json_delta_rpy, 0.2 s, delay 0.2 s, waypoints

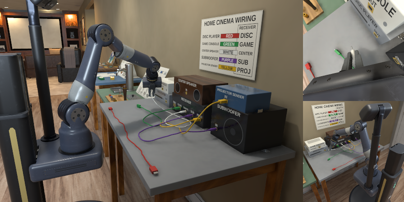R 534 236 98, 16 46 -87, 95 -32 0, 11. Base. Camera 31 -1000 420, 36 89 -26, 93 -38 -1

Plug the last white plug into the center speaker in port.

{"arm": {"position": {"x": -6.1, "y": -27.4, "z": 11.8}, "rotation": {"roll": -0.1, "pitch": 0.0, "yaw": -9.5}, "grip": 0.00}, "base": {"forward": 0.6, "left": -0.6, "turn_left": 0.0}}
